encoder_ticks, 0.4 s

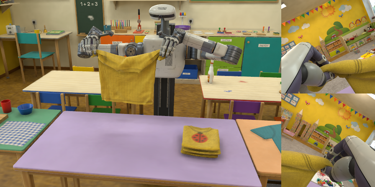R joints 1 87 32 125 66 -49 44, 522 -360 418, 66 17 -73, 74 0 67, 0, tips 17 38 124, 23 53 126, 2 48 126, -12 47 122, -28 49 109. L joints 98 33 -67 128 34 -86 84, 523 10 419, 62 -32 -72, -74 6 -67, 0, tips 14 -39 125, 20 -51 126, 5 -50 126, -12 -46 122, -28 -49 110. Torso joints 578. Camera 1933 89 752, -92 -13 -37, -13 99 -1
2057,3039,2412,3466,2797,1495,2546,0,17,38,124,23,53,126,2,48,126,-12,47,122,-28,49,109,3164,2426,1281,3505,2436,1074,3001,0,14,-39,125,20,-51,126,5,-50,126,-12,-46,122,-28,-49,110,578

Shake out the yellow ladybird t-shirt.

2066,2955,2464,3516,2864,1332,2484,0,19,67,110,19,35,118,5,39,121,-12,47,122,-27,49,110,3155,2415,1297,3559,2524,994,3044,0,19,-71,110,19,-32,117,5,-39,120,-12,-46,122,-28,-50,110,579
